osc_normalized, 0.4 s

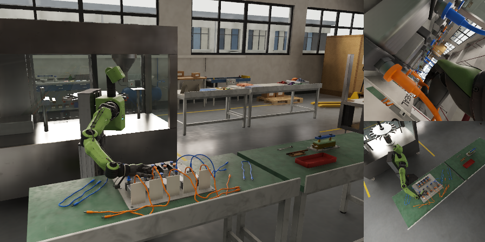R 471 -622 976, 98 -18 -8, 16 97 -15, 0, tips 18 36 105, 19 56 107, 6 46 63, -10 44 56. Base. Camera 732 -2034 1629, -8 97 -24, 100 9 1

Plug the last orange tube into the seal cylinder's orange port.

[-0.002, 0.002, -0.012, -0.014, -0.015, -0.003, 1.00, 0.000, 0.000, 0.000, 0.000, 0.000, 0.000, 0.000, 0.000, 0.000, 0.000, 0.000, 0.000, 0.000, 0.000, 0.000]
